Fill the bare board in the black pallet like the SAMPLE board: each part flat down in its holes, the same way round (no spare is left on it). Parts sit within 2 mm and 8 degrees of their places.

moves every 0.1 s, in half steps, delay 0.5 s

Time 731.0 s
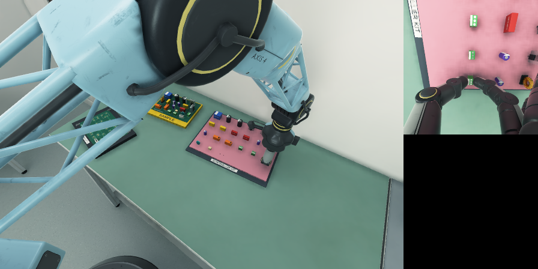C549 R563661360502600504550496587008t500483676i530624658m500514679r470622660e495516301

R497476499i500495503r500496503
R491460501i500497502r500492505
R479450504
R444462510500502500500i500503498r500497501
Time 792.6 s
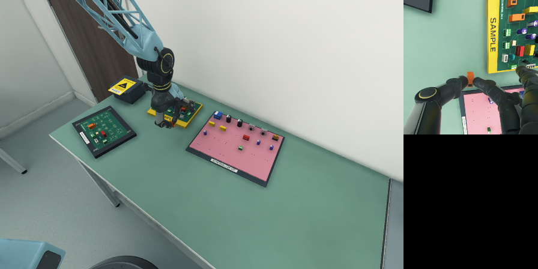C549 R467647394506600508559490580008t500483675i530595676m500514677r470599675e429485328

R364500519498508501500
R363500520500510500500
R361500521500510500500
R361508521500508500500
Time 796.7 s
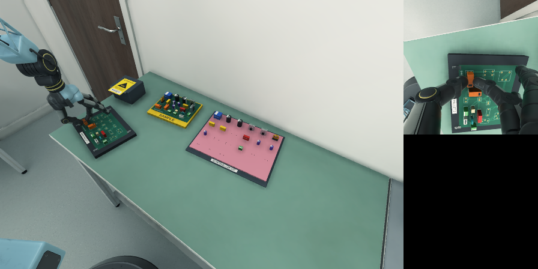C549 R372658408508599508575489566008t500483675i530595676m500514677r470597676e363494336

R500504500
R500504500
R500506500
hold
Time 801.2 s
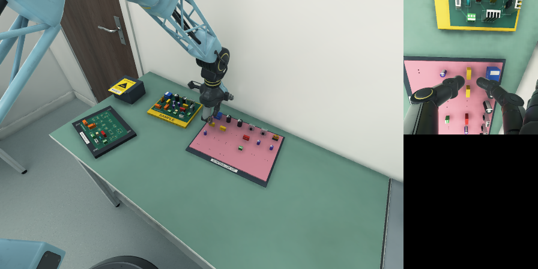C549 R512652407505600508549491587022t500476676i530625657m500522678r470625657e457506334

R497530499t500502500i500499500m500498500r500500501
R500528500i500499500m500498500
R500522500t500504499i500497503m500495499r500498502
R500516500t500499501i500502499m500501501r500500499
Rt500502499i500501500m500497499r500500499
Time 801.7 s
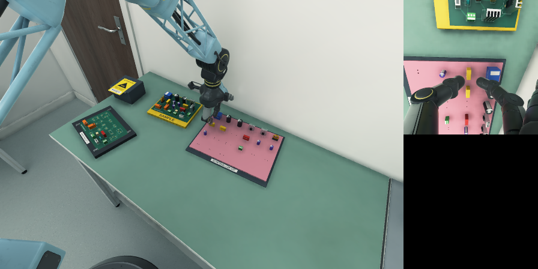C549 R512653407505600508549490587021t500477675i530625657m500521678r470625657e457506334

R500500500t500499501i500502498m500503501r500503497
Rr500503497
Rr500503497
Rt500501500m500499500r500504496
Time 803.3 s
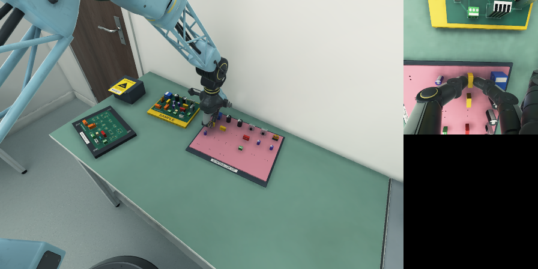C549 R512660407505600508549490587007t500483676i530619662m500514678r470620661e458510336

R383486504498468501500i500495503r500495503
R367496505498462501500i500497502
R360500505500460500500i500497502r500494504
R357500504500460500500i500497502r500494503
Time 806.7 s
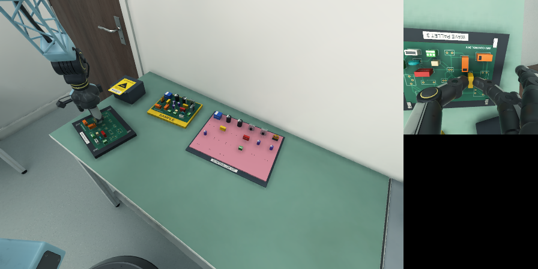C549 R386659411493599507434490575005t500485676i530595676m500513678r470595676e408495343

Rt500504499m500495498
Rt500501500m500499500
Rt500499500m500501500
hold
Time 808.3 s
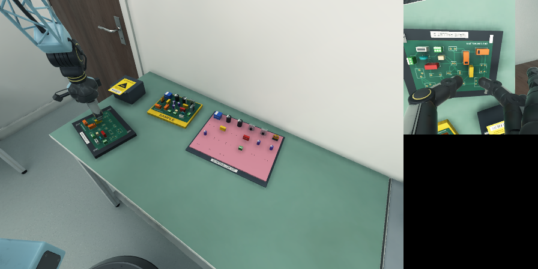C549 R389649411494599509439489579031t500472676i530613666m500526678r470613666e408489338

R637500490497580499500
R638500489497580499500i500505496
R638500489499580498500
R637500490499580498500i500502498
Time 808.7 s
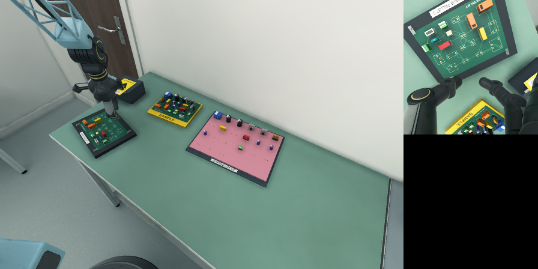C549 R414647408498600509485490598033t500471676i530622659m500527678r470624657e412485333

R637502490498578501500
R639500491498578501500
R641500490500580500500
R637500490500580500500
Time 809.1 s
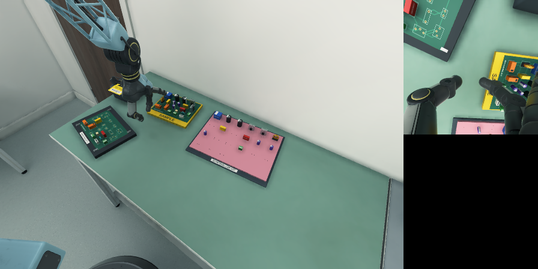C549 R445646406503600507546493589033t500471676i530624658m500527678r470624657e417487334

R635500488500578500500
R637502490500578500500
R634504489500576500500
R623510492500570500500
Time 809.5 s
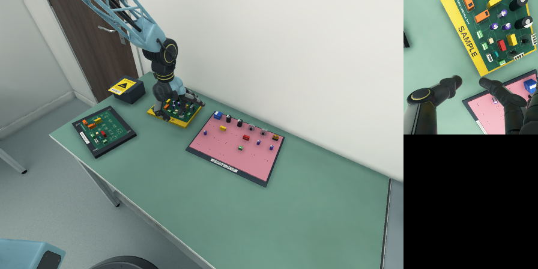C549 R475646404505600503589494546033t500471676i530624657m500527678r470624657e424492338

R594520491500554500500
R561528494502536499500
R529524498502518499500
R512514500
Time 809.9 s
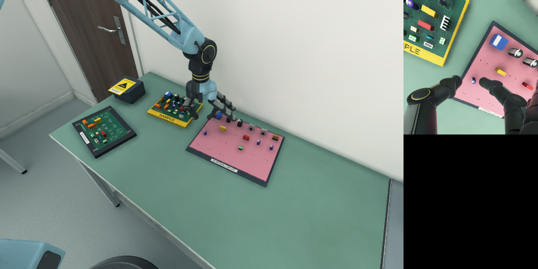C549 R505647402505600499599495486033t500471676i530624657m500527678r470624657e433502343

R503506501501500497500
hold
hold
hold
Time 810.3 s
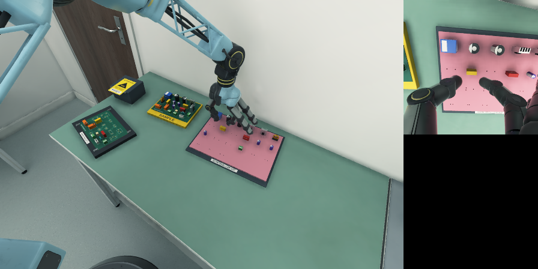C549 R523651400503600498587496451033t500471676i530624657m500527678r470624657e443515348

R499512498
R497524499
R497530499
R500530500
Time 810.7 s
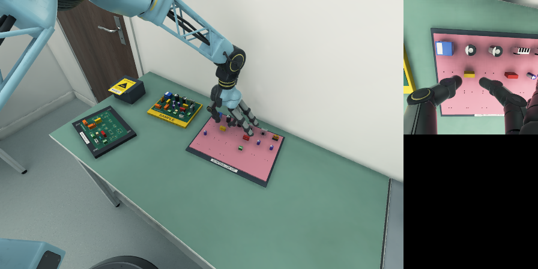C549 R524653400504600498587495451033t500471676i530624657m500527678r470624657e444517348

R500524500
R500514500
hold
hold
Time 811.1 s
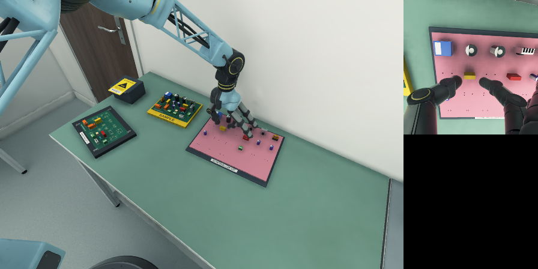C549 R524656400504600498587495451033t500471676i530624657m500527678r470624657e444518349

R500500500
hold
Rt500502500m500498500
Rt500505500m500495500
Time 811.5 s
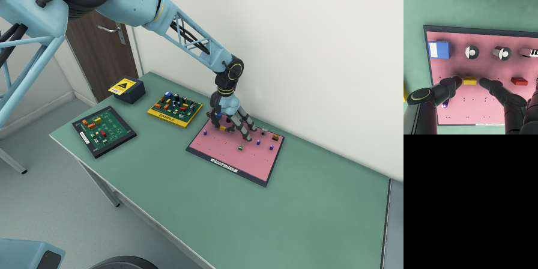C549 R524660400504600498587495451033t500471676i530624657m500527678r470624657e445521350

R500502500m500495500
Rt500505500m500495500
Rt500505500m500495500
Rt500501500m500499500
R499498498t500503499i500498501m500495498r500498502
R499490498t500506498i500493505m500490496r500493506
R498478501t500508497i500493506m500488495r500493506
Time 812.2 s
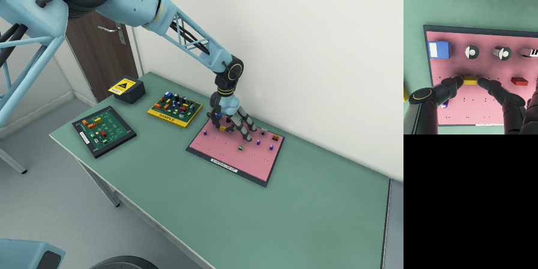C549 R524661400504600498587495451026t500474676i530624657m500523678r470624657e445521350

R494454502i500492506m500489496r500492506
R483436499500502500500t500508497i500492506m500488496r500492506
R455442496500504500500i500492505r500492506
R422464498500506500500i500492505r500492505
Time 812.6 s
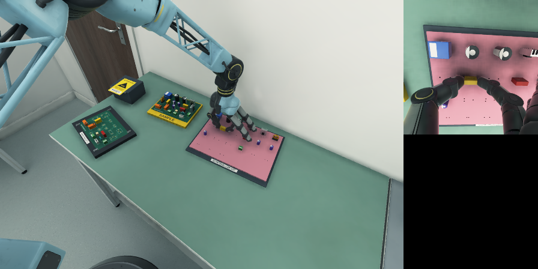C549 R524661400504600498587495451023t500475676i530624658m500522678r470624657e445521350

R392484499498508501500i500492505r500492505
R372494497498510501500i500492505r500492505
R364498496498510501500i500492504r500492505
R364500496498510501500i500492504r500492504
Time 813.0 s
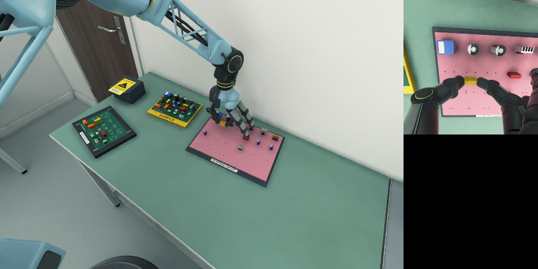C549 R522652400504600498587495450021t500476676i530614665m500521678r470615665e442515348

R364500496500510500500i500493504r500495502
R364500496500510500500
R362498494498510501500i500497502r500497501
R364500496498510501500
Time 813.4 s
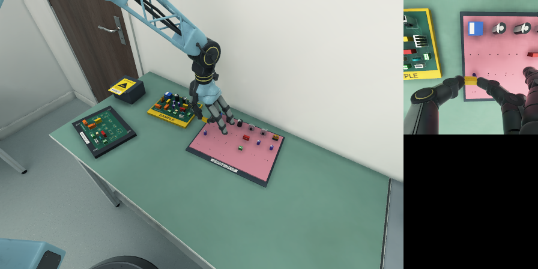C549 R500647399504600498583496445021t500476676i530605671m500521678r470605671e427504346

R365500497498510501500
R364500496498510501500
R364500496498510501500
R365504497500510500500
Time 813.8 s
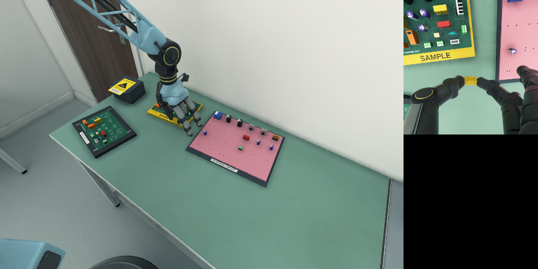C549 R474647398504600499579496439021t500477676i530597675m500521678r470598675e407496344

R369514497500510500500
R380528495498510501500
R410542497498508501500
R442546499
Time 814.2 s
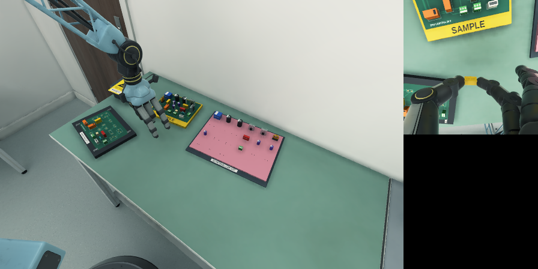C549 R440647397504600498573496432021t500477676i530595676m500521678r470595676e388491340

R471536500501502502500
R490520499
hold
hold
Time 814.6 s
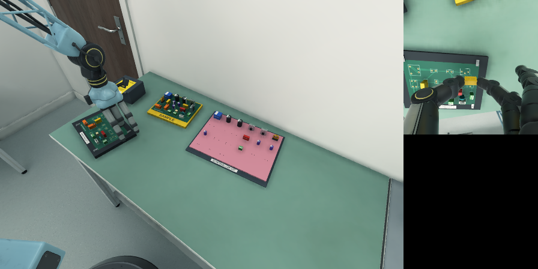C549 R411650396504600497568495427021t500477676i530595676m500521678r470595676e370492336

hold
hold
R498502501
R497502502501498502500
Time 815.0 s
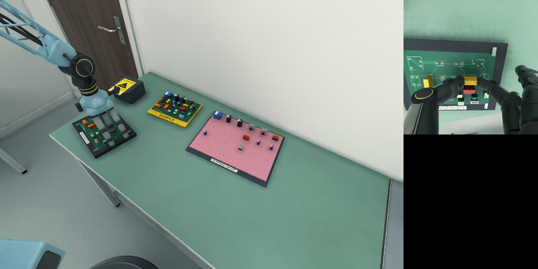C549 R403657396504600497566495425021t500477676i530595676m500521678r470595676e365496338

R498504501
R500506500
R499508498
R500506500
R502506499
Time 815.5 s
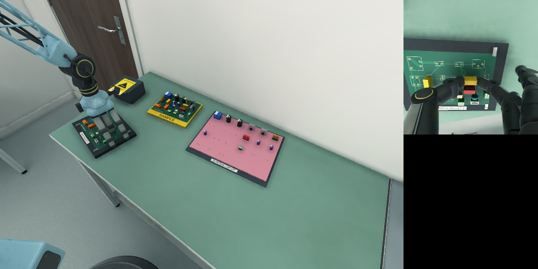C549 R403658396503600497566496425021t500477676i530595676m500521678r470595676e366496338

R502508499
R500500500
hold
hold
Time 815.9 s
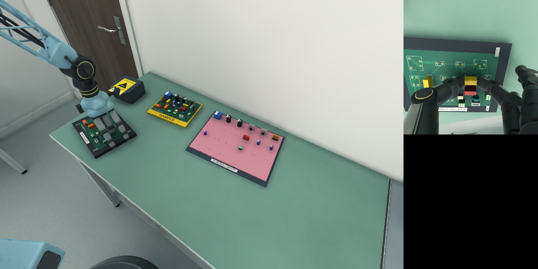C549 R402659396503600498567496426021t500477676i530595676m500521678r470595676e366496339

hold
hold
hold
R502498499
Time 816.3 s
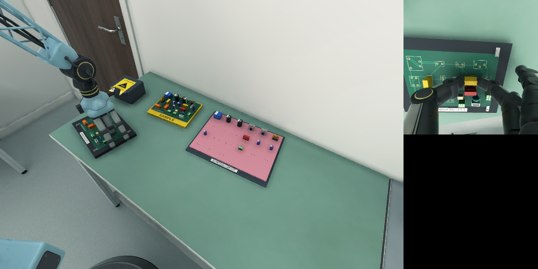C549 R403659396503600498567497426021t500477675i530595676m500521677r470595676e366496339

R502494499
hold
hold
hold
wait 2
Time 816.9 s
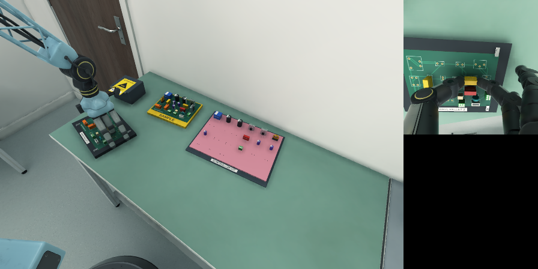C549 R403659396503600498567496426021t500477675i530595676m500521678r470595676e366496339

R499500498497502499500
hold
R500502500
R500504500
R500506500
R500508500
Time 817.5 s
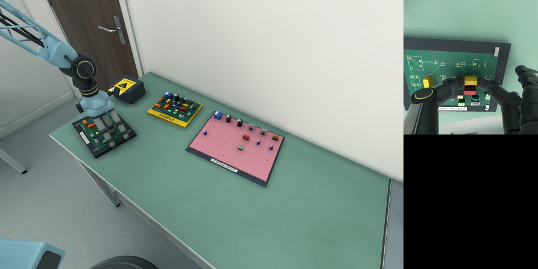C549 R403658396503600497567496426021t500477675i530595676m500521678r470595676e366496339

R500506500
hold
hold
Rt500506498m500491497
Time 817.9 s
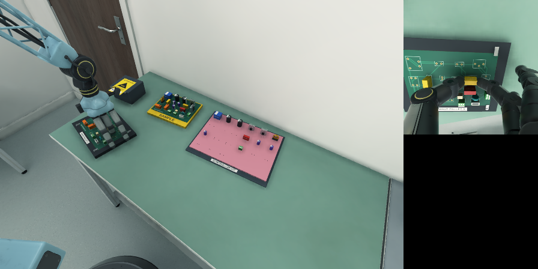C549 R403659396503600496566495425021t500477675i530595676m500521678r470595676e366497339

Rt500502499m500497499
Rt500499500m500501500
hold
Rt500499500
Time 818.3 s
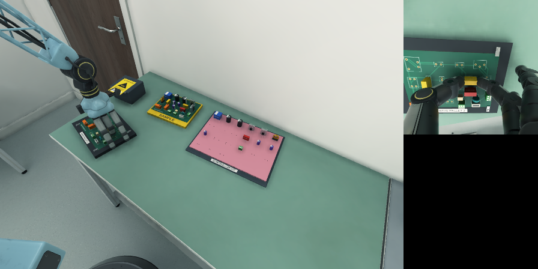C549 R403660396503600496566495425021t500477675i530595676m500521678r470595676e366498340

Rt500499500m500501500
R502490499t500497500m500503500
R503476501t500494500i500510495m500506500r500510495
R510458501500498500500i500517491m500505500r500519489
R523450499500496500500t500497500i500517490r500520488
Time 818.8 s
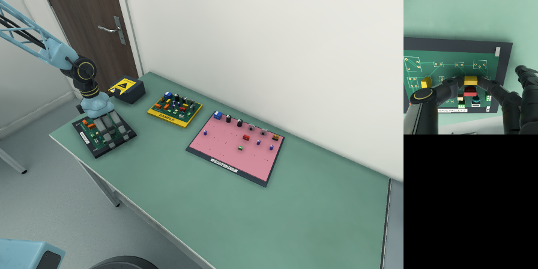C549 R403660396503600496566495425024t500475675i530595676m500523678r470595676e366498340

R560466497500490500500i500515490r500518488
R597486499499484498500i500512491r500511492
R626498499497480499500i500511491r500507494
R641500497499476498500r500503497
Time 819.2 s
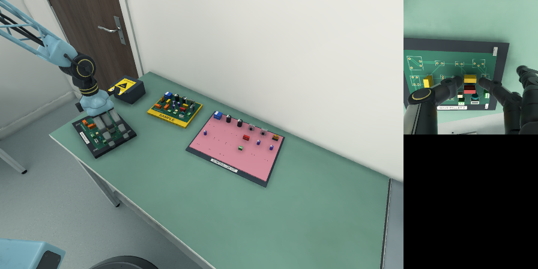C549 R403658396503600496566495425030t500473676i530597676m500525678r470597675e366496339

R646500493499476498500r500505496
R647500495499476498500r500503497
R645500496499476498500r500503497
R647498495501476497500
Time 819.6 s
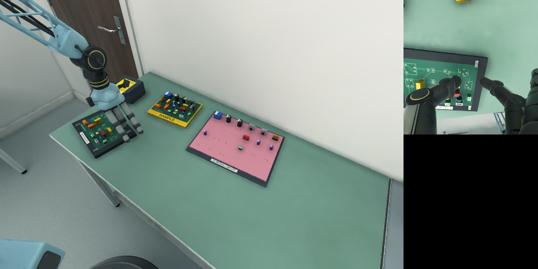C549 R419650396504600496573495432036t500470676i530619662m500528678r470622660e373492337

R647498495501476497500
R645500496499476496500
R643500496499478496500
R633500495501480497500
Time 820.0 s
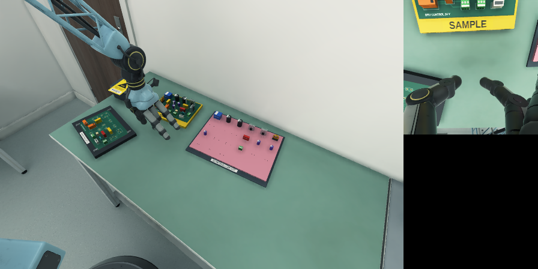C549 R451650395505600496585493447036t500470676i530624657m500528678r470623658e394493342

R605506496501482497500
R573510498501488497500
R538508499502494499500
R512506500
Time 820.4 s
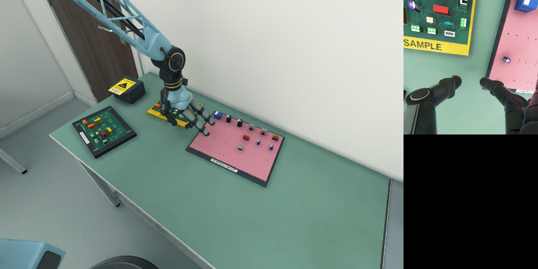C549 R483650394508600496593491464036t500470676i530624657m500528678r470624657e415497344

hold
hold
hold
hold
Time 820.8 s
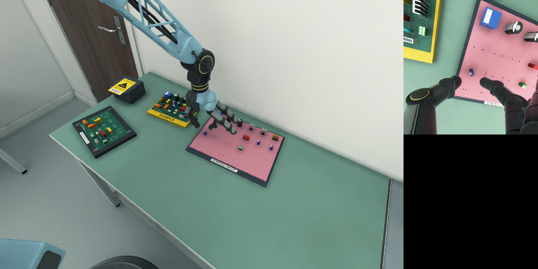C549 R504652393509600497596491475036t500470676i530624657m500529678r470624657e431503344

R500502500500502500500t500501500m500498500
R500506500499504498500t500504500m500495500
R500514500499504498500
R498520501500502500500t500504500m500495500
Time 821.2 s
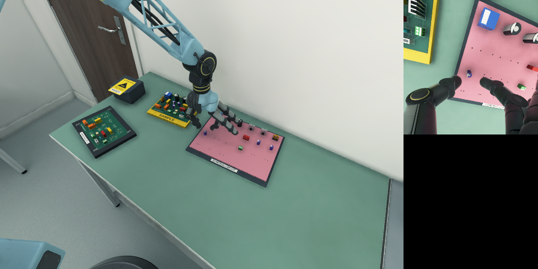C549 R504652393509600498596491475036t500470676i530624657m500529678r470624657e432503344

R500526500t500504500m500495500
R502528499t500504500
R500524500t500502500i500499500m500497499r500499501
R500514500t500505499i500495504m500492498r500495504
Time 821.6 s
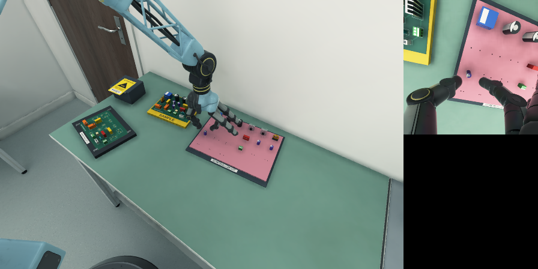C549 R504653393510599497596490473031t500471676i530624657m500526678r470624657e432504344

R499506498t500501500i500501499m500500501r500501500
Rt500502500i500501499m500498500r500501500
Rt500500501i500503498m500504501r500503498
R500500500r500501499
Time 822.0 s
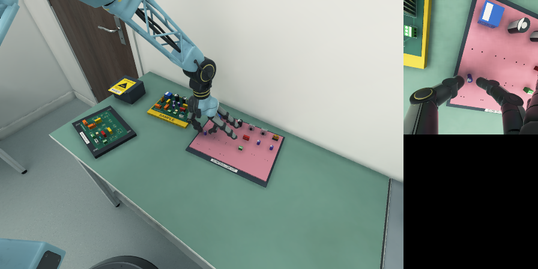C549 R505659393509600497596490473021t500476675i530624657m500521678r470624657e433507346

Rm500499500
Rt500504500m500495500
Rt500505500
Rt500505500m500495500
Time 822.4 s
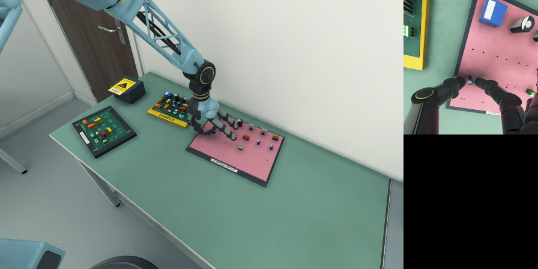C549 R504660393509600497596490473017t500478675i530623658m500518678r470624657e434508347

Rt500505500m500495500
Rt500501499m500498499
R500498500t500504498i500498501m500494497r500497502
R500490500t500506497i500494505m500490495r500493506
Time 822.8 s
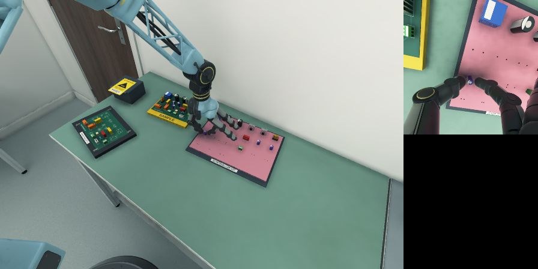C549 R504660393509600497596490473014t500479676i530625657m500517678r470625657e434508347

R498478501t500507497i500493506m500489495r500493506
R493460500500498500500t500507497i500492506r500492506
R481450503500494500500i500492506m500490496r500492506
R449462507500484500500i500492506r500492506
R416482510498474501500i500492505r500492505
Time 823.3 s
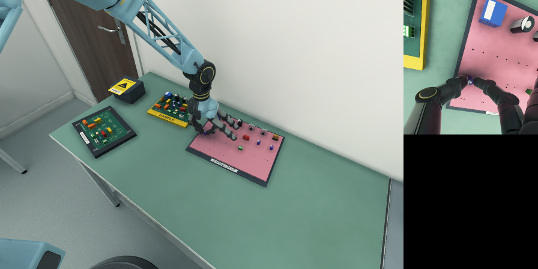C549 R504660393509600497596490473009t500482676i530624658m500514678r470624657e434508347

R386494515500464500500i500492505r500492505
R369498516500458500500i500492505r500492505
R362500516498456501500i500492505r500492505
R361500517498456501500i500493504r500492504
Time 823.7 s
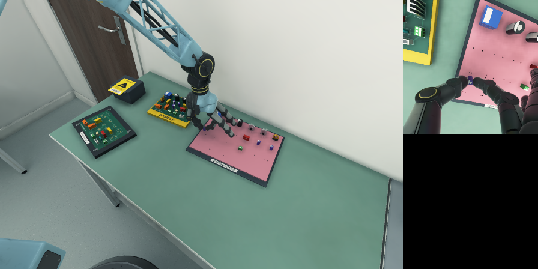C549 R502652394510600498596490475007t500483675i530615665m500513677r470614665e431503344

R361500517500456500500
R359500515500456500500
R361498517498458501500i500498501r500497501
R362500518499458503500
